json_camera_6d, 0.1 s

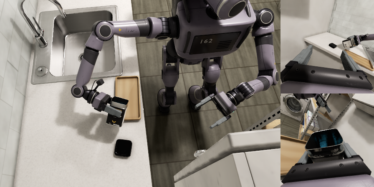R -90 76 1013, 90 43 0, -13 28 -95, 78. L 277 95 942, -85 51 -10, -51 -79 32, 94. Camera 1063, -2 -43 -90
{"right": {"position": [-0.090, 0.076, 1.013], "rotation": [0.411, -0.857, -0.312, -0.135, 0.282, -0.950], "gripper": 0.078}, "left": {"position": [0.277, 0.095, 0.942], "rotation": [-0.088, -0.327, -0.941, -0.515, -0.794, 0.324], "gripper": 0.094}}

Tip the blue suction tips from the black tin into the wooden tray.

{"right": {"position": [-0.088, 0.080, 1.027], "rotation": [0.444, -0.894, -0.059, 0.008, 0.069, -0.998], "gripper": 0.067}, "left": {"position": [0.277, 0.095, 0.942], "rotation": [-0.088, -0.327, -0.941, -0.514, -0.794, 0.324], "gripper": 0.094}}
